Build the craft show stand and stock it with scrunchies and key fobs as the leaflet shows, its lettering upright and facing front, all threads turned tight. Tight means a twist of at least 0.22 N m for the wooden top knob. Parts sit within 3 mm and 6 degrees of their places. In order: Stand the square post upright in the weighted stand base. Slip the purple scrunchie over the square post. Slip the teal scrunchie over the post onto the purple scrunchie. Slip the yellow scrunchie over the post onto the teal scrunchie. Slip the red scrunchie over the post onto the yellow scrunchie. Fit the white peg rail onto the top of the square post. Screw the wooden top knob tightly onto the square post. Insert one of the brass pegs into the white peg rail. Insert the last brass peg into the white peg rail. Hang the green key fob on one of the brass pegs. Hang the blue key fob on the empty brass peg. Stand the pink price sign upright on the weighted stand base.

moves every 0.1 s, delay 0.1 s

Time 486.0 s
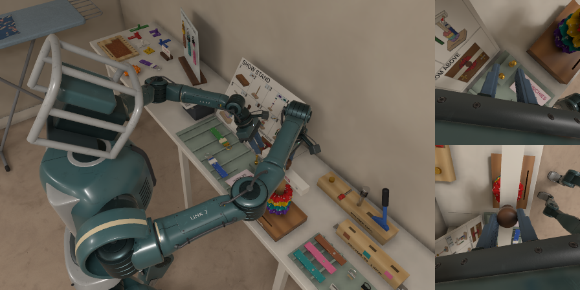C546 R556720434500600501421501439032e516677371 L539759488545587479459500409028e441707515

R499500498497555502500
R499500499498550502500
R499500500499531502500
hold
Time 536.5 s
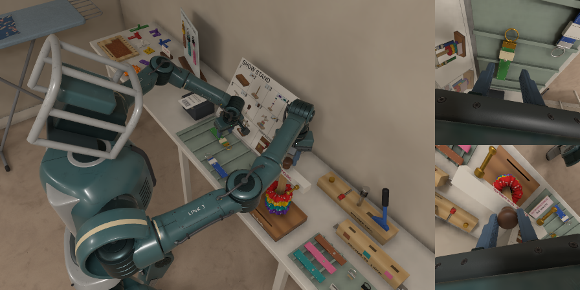C546 R558721435497600498400497507032e513677378 L504770521482594529415500447044e447687517

R499501499500500500500
R497501498501500499500
R496501497501500498500
R496500497501500498500
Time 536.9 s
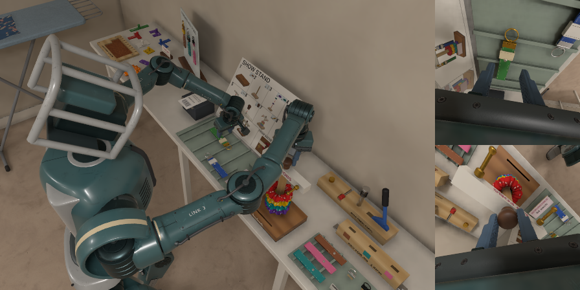C546 R556721434499600499400499507032e515677374 L504770521482594529415500447044e447687517

R498500498501500499500
R499500499
hold
hold
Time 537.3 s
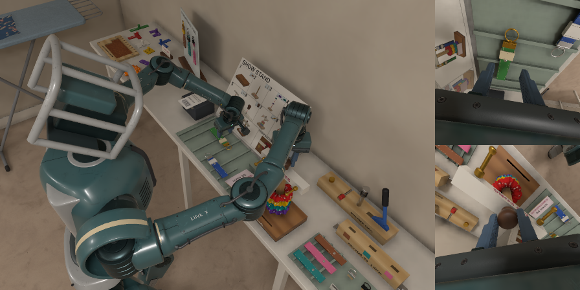C546 R556721434500600500400500507032e516678372 L504770521482594529415500447044e447687517

R500500500500500500518
hold
hold
hold
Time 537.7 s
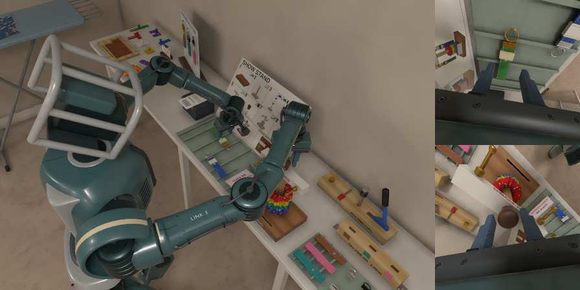C546 R556721434500600500400500507050e516678372 L504770521482594529415500447044e447687517

R500499500 L500501500
R500490499 L499509502
R500478498500499500500 L499518505500499500500
R501476486499491496500 L498523506
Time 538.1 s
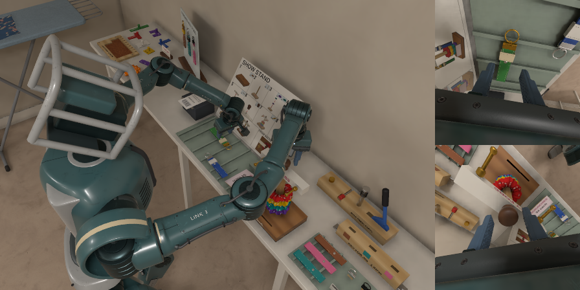C546 R556716433500600500400500507050e516675372 L504774522481594529416500446044e447689516

R502482472499481492500 L498523506
R502493462498474490500 L498521504
R502503460496472489500 L499518502500500500460
R502511462495471489500 L499511502500500500460
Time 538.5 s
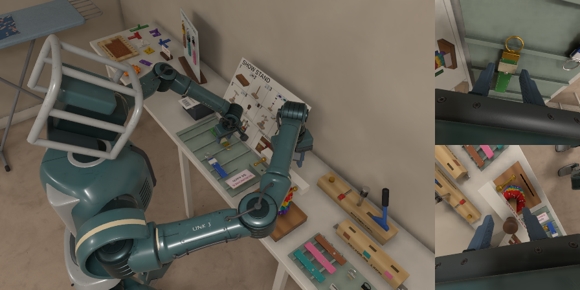C546 R556713419514599498405513471050e522673352 L503783524481594529416500446040e449694515

R502516464495470490500 L499504501500500500460
R501521466494470491500
R500525469493471491500
R499528472493471492500
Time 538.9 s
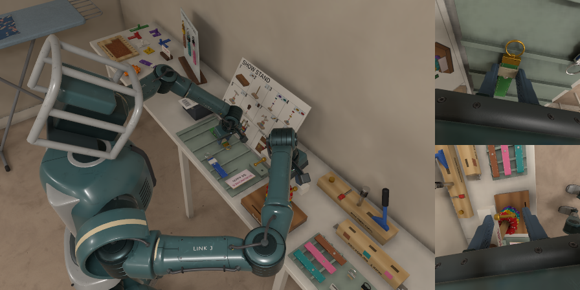C546 R556722404529596498430520431050e522677333 L502784524481594529416500446031e449694515

R499532474493470492500
R499537476493470492500
R498540478493471492500
R497542481493471492500
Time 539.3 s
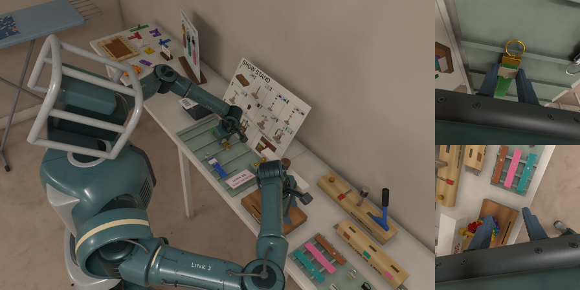C546 R555740392541591504476515404050e520684319 L502784524481594529416500446031e449694515

R497544484493471493500
R497547487493471493500e492514481
R496547490493471493500e493512485
R496540492495476494500
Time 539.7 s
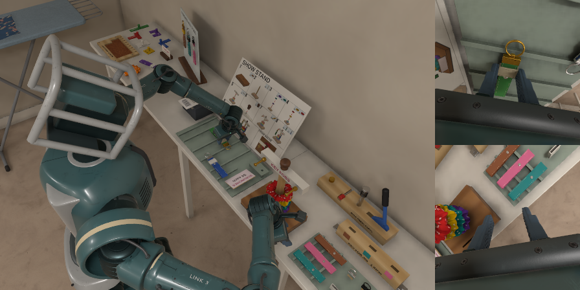C546 R554759386546588512516505401050e516691310 L502784524481594529416500446031e449694515

R497531495497483495500
R499518498498491497500
L500501500
hold
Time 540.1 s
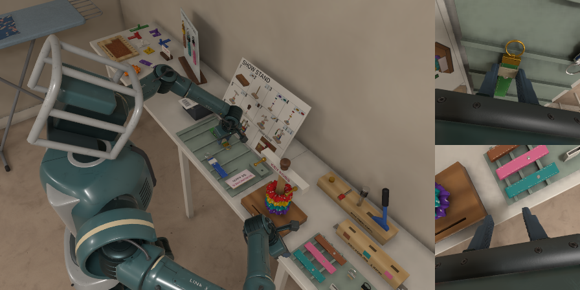C546 R553768385547587516532500405050e515694308 L502784524481594529416500446031e449694515

hold
R500500500500500500500
L500500500
L500489500
L500474499499500499500
L502460494495501495500e484478512
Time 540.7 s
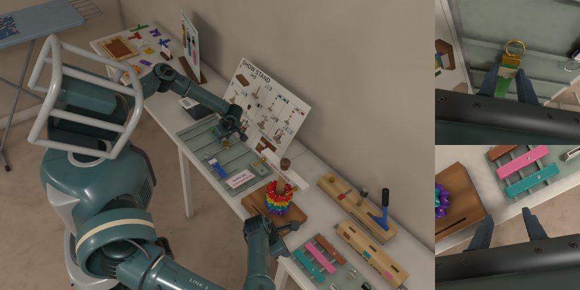C546 R553768385547587516532500405050e515694308 L503779524482594528416500446031e447692516

L503451487489503492500e475473515
L505447480483504488500
L506446476480504485500
L507447472477504483500
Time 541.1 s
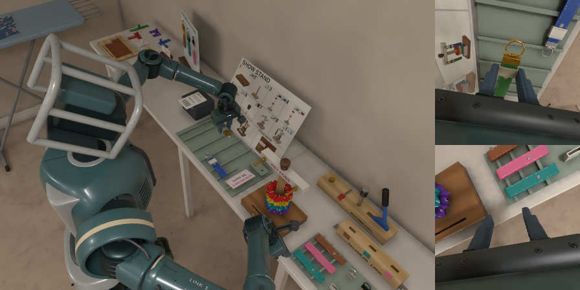C546 R553768385547587516532500405050e515694308 L505756516500600507413504450031e433682523

L508449469474503482500
L508456467473501482500
L508464466472499482500
L508473466472497483500
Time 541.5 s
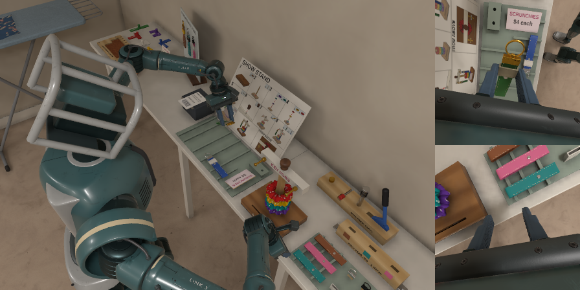C546 R553768385547587516532500405050e515694308 L508736502527591468414508450031e419681526

L508478466471494483500
L508486466472491485500
L508491466472489486500
L508498467473486488500
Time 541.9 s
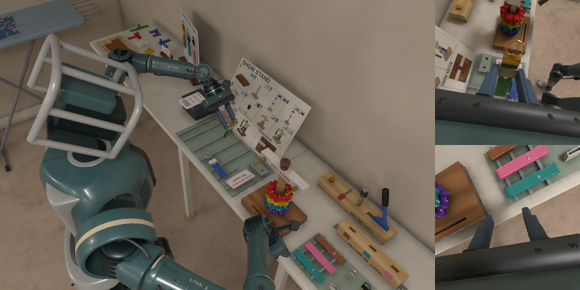C546 R553768385547587516532500405050e515694308 L512729485554557438424502435031e409686527

L508503468474483489500
L508507470476481492500
L508509473479481495500
L507510475483481496500
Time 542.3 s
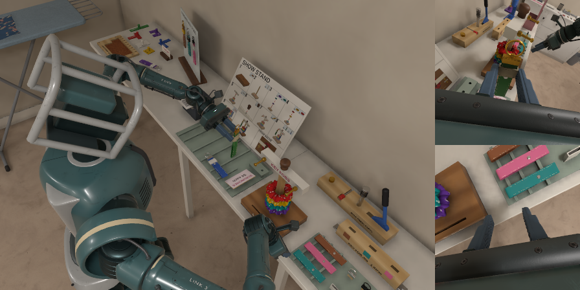C546 R553768385547587516532500405050e515694308 L515732473574531441442486420031e405693526

L505510480488482499500
L504510483491484501500
L504509483492485500500e498540488
L506512479492479501500e500554481
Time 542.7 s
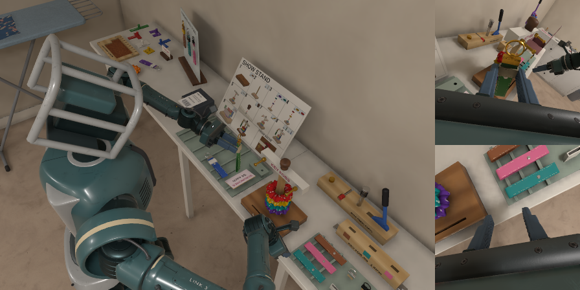C546 R553768385547587516532500405050e515694308 L517736464588522457463473411031e405707523

L506515475493473504500e510563471
L506512472496470505500e519570458
L505511473500469507500e528571444
L504509474505469508500e539562434
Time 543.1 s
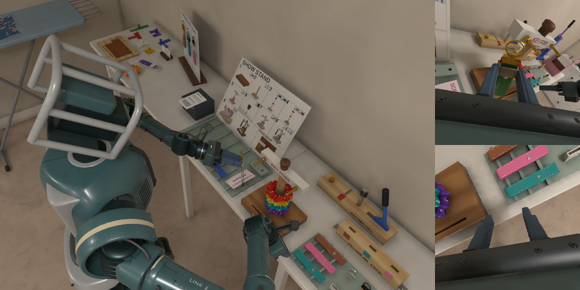C546 R553767385547587516532500405050e515694308 L519741453596527497506466406031e412737505

L503506473510470509500e547549426
L503502473514472510500e551533424
L502498474517475510500e549518429
L505496483515481508500
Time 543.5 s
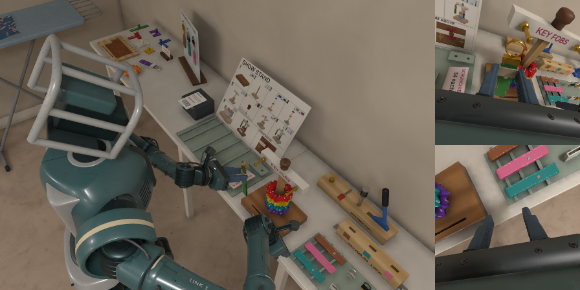C546 R553768385547587516532500405050e515694308 L520743441583536542548489413031e433752473

L512498495510488505500
L513500503505495502500
hold
L501500501500500500500
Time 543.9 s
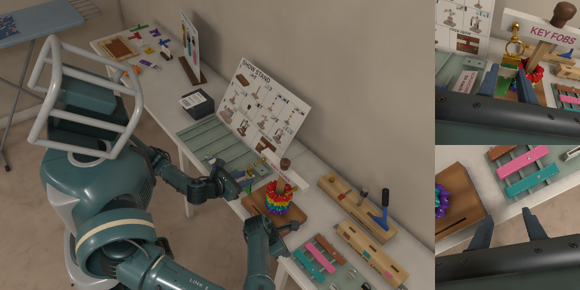C546 R553768385547587516532500405050e515694308 L525742440576535555558500419031e440751465

hold
hold
hold
L506500505501500500500
L512500510
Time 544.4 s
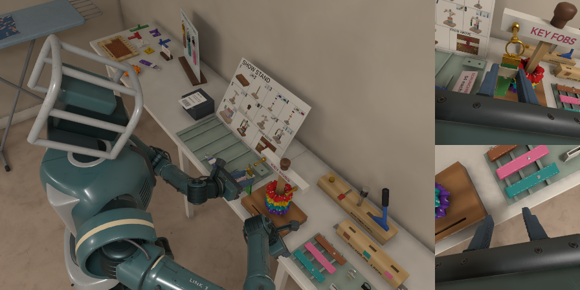C546 R553768385547587516532500405050e515694308 L525742441576534555558500419031e441751465

L514500512
L513500511
L512501509
L510501507
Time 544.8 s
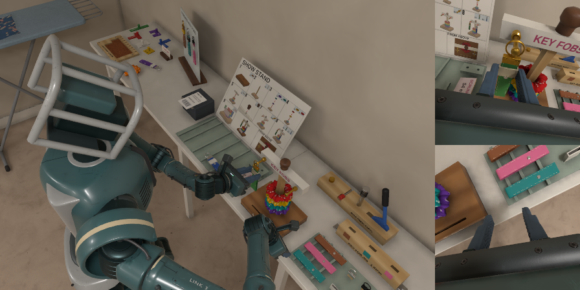C546 R553768385547587516532500405050e515694308 L531743446576534555558500419031e443750468

hold
hold
L500500500
hold
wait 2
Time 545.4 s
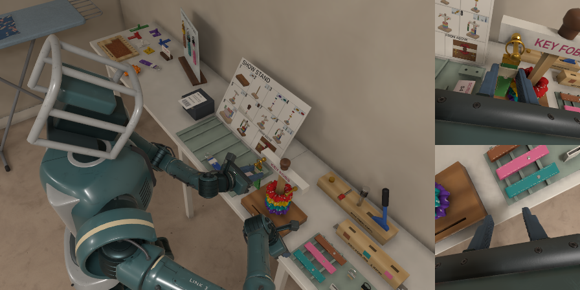C546 R553768385547587516532500405050e515694308 L533743447576534555558500419031e443749468

L501501501
L501502501
L500503501
hold
L500501500500500501512
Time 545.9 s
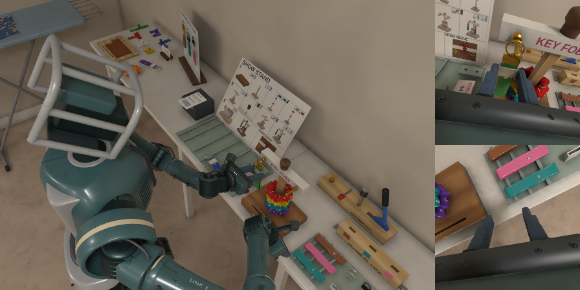C546 R553768385547587516532500405050e515694308 L533744447576534555558500419031e443749468

hold
hold
hold
hold
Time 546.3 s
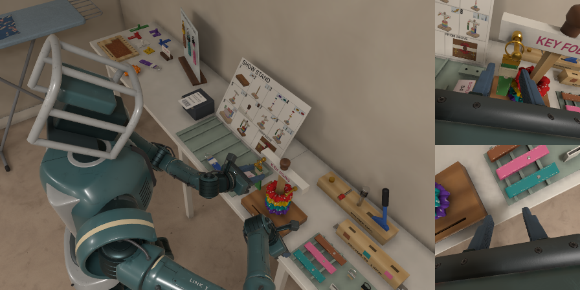C546 R553768385547587516532500405050e515694308 L533744447576535555558501419043e443749468

hold
L500500500500500500481
hold
hold
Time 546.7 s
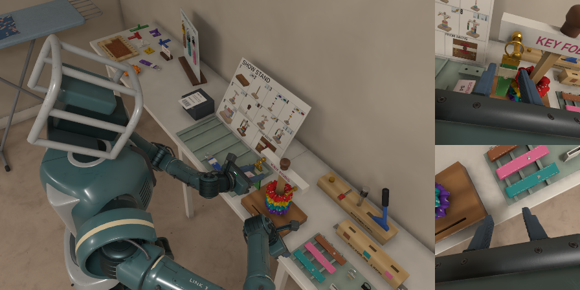C546 R553768385547587516532500405050e515694308 L533744447576535555558501419031e443749468

hold
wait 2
L500499500500500500490
L500497500
L499496499
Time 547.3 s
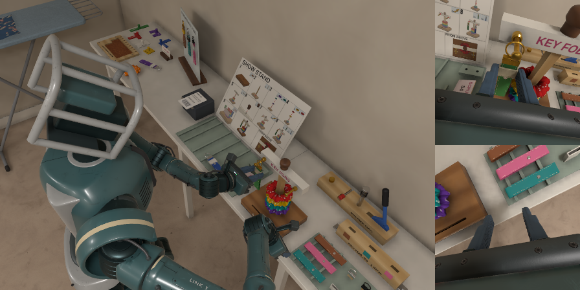C546 R553768385547587516532500405050e515694308 L533743447576535555558501419031e443749468

hold
hold
L500501500
hold
L500502500
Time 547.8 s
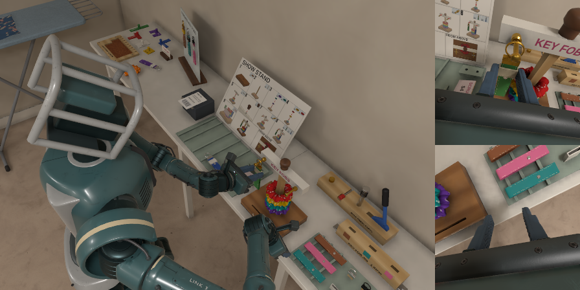C546 R553768385547587516532500405050e515694308 L533743447576535555558501419031e443749468

L500502500
L500502500
L500501500500500500512
hold
